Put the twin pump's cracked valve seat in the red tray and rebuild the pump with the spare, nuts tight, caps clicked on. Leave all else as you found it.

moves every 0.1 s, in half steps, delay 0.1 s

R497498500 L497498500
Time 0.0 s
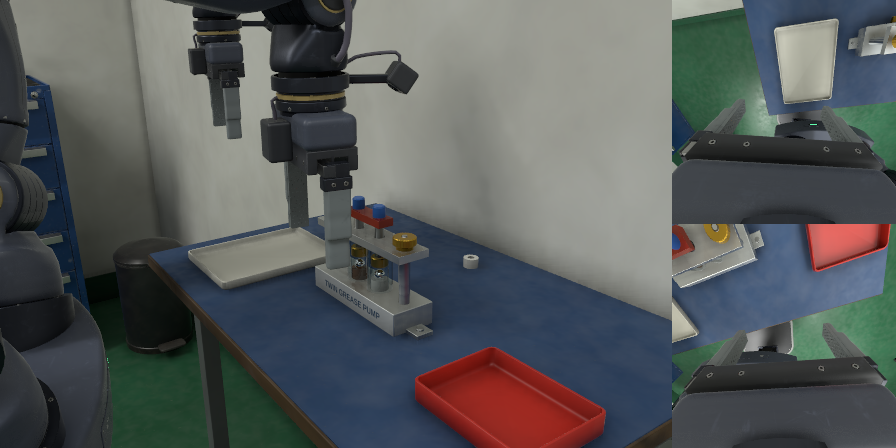C520 R492555391500600500534500406110e434481340 L455544486500600500534500406110e377480484

B504497500
B515491500
B529483500
L506502498 B540477500
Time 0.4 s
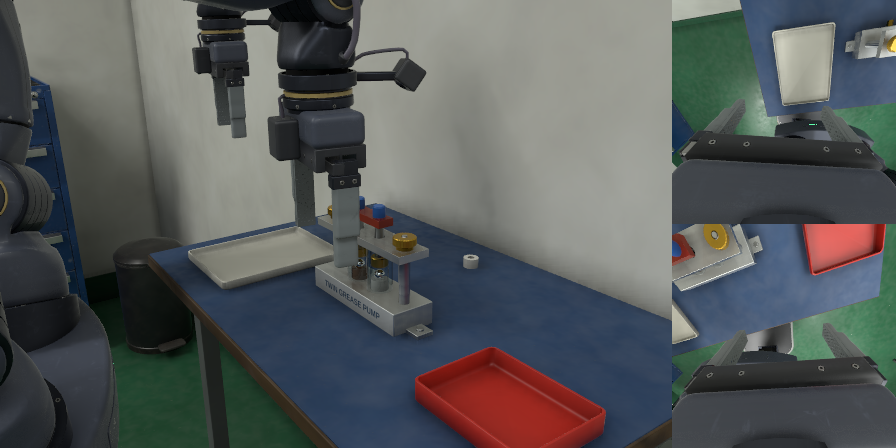C520 R498555390500600500534500406110e441481339 L461544485501600500534500406110e384480482

B544474500
B541475500
B533480500
B520488500
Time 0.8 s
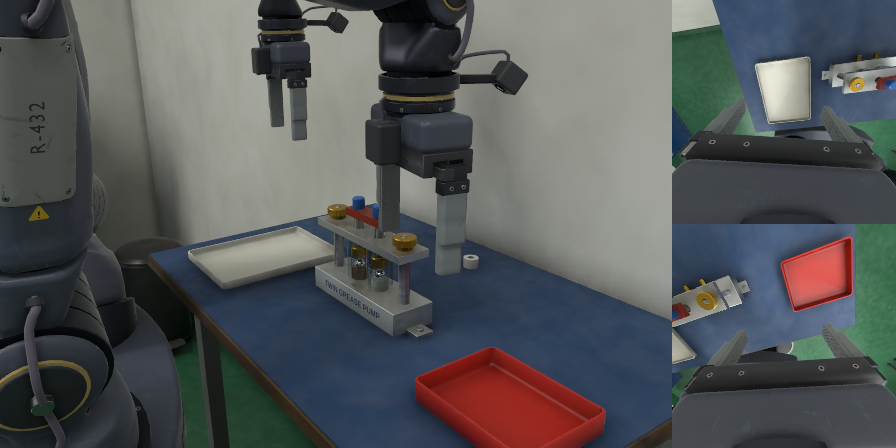C520 R519555385499600500534500406110e461481335 L483544480500600500534500406110e404480478

hold
R494496502
hold
hold
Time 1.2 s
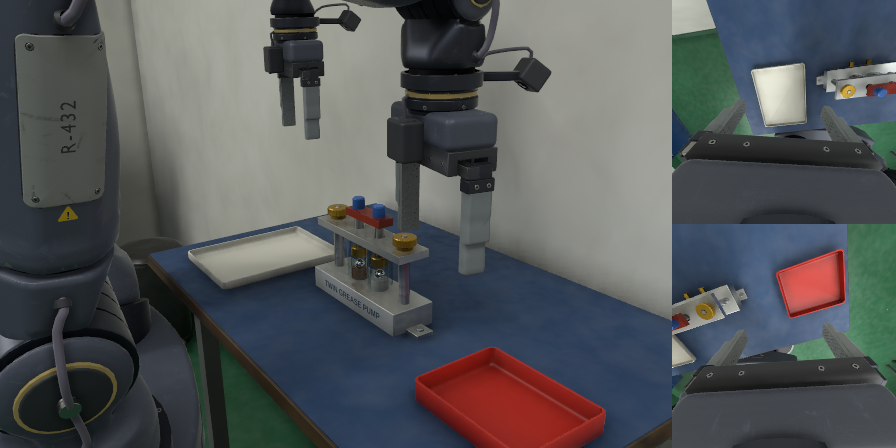C520 R520555385500600500534500406110e462481335 L484544480500600500534500406110e406480478

hold
hold
hold
L502498486500526500460
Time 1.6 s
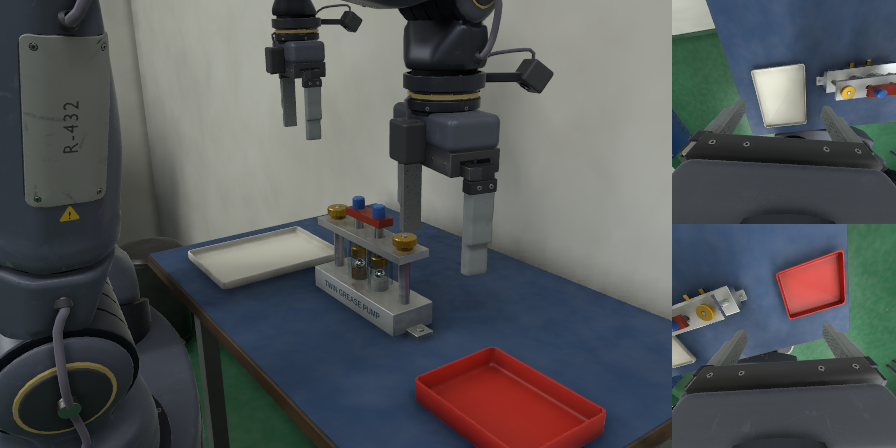C520 R521555385500600500534500406110e463481335 L484544480500600500534500406110e406480478

L509500471500556500460
L515500462500582500460
L516500457500602500500
L515500460500608500460
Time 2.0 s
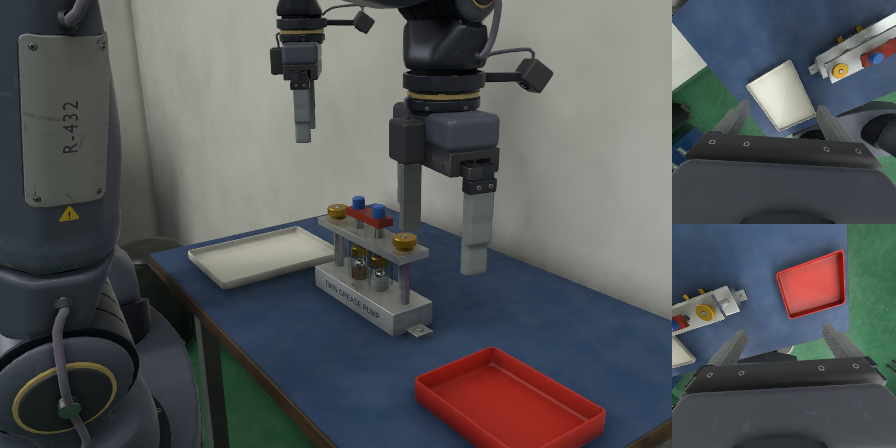C520 R521555385500600500534500406110e463481335 L487544473500600500477500403081e409480478

L512502462500610500460
L512502465499612498470
L512502465499612498500
L513504466500608500500
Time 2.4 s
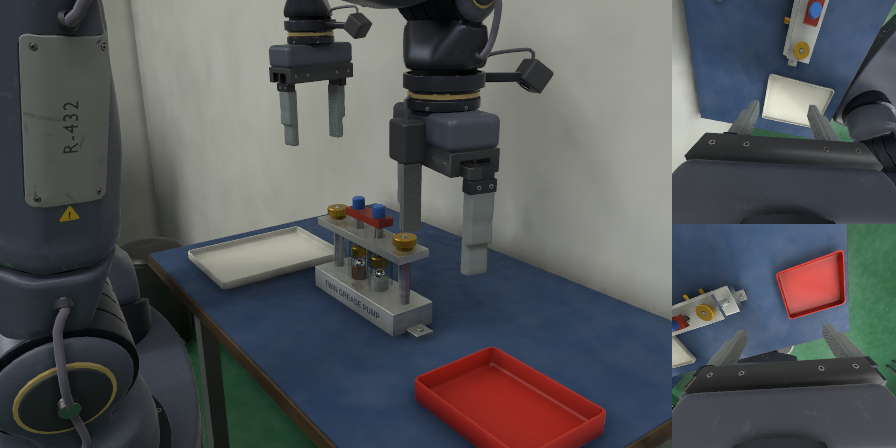C520 R521555385500600500534500406110e463481335 L490545465500600500413500451070e413481478

L513506466500612500500
L511508467500612500500
L509510469500612500500
L509512469500610500500
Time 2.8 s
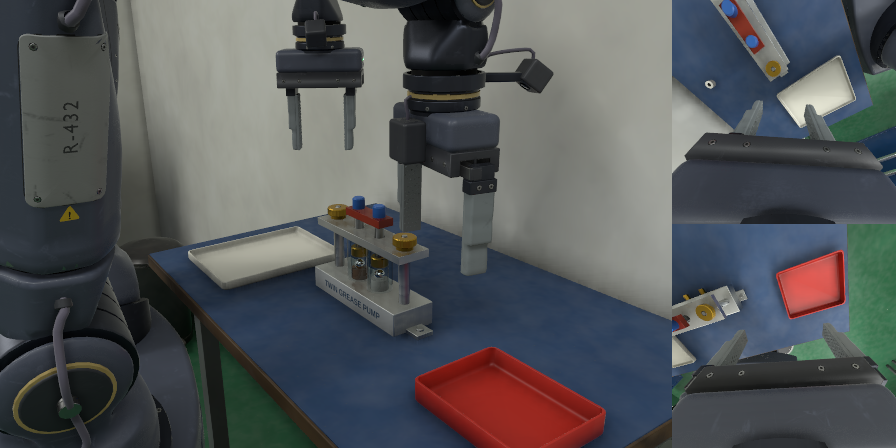C520 R521555385500600500534500406110e463481335 L493547458500600500405499532046e418481479

L509514469499610498500
L511518470499610498500
L509524471500612500500
L509534474500612500500
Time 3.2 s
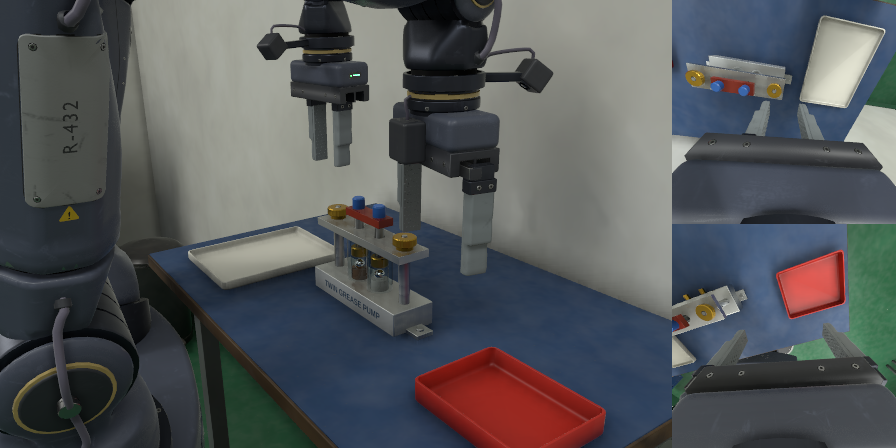C520 R521555385500600500534500406110e463481335 L496551452500600500459500591040e424483480

L508542480500606500500
L503548488500580500500
L499548496499548498500
L497540500499520498500
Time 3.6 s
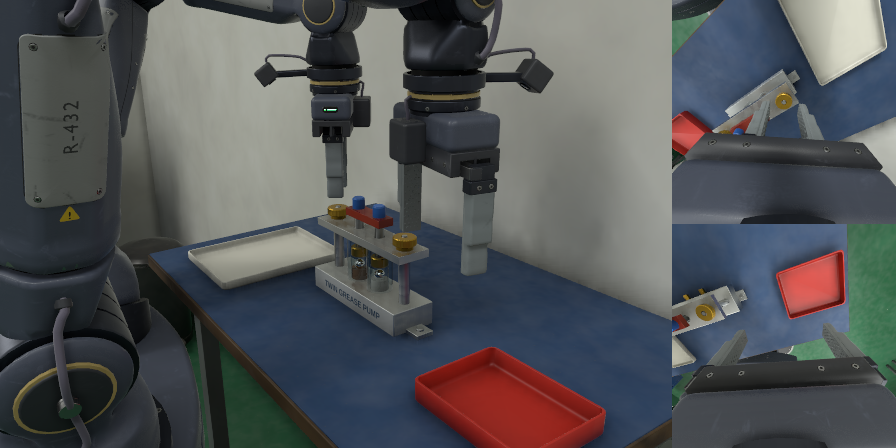C520 R521555385500600500534500406110e463481335 L497561449500600500517500598040e429485483

L497532500500506500500
L499522498
L497514500
L498504501
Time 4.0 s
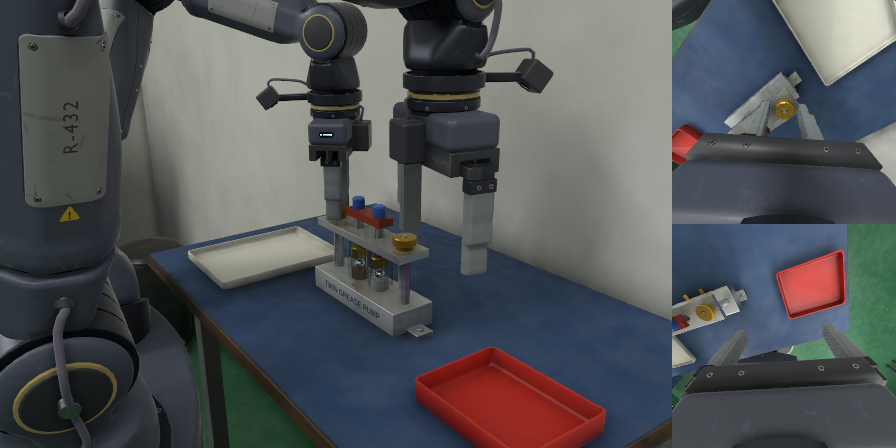C520 R521555385500600500534500406110e463481335 L497567449500600500520500598040e430486483

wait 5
L497498500
hold
hold
L497498500
hold
L497498500500500500476
hold
hold
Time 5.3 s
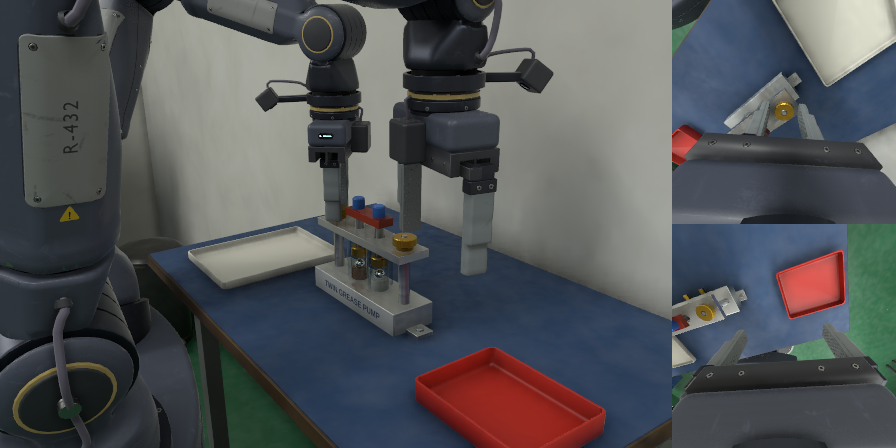C520 R521555385500600500534500406110e463481335 L497567449500600500520500598040e430486483

hold
hold
hold
L499500498500492500500
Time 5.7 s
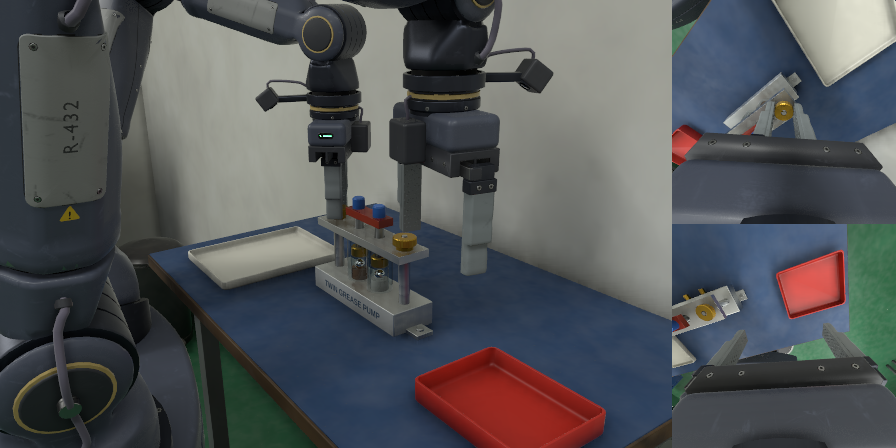C520 R521555385500600500534500406110e463481335 L497567449500600500520500598026e430486483

L499500498500452500500
L499500498500410500500
L499500498500388500500
L498500501500386500500
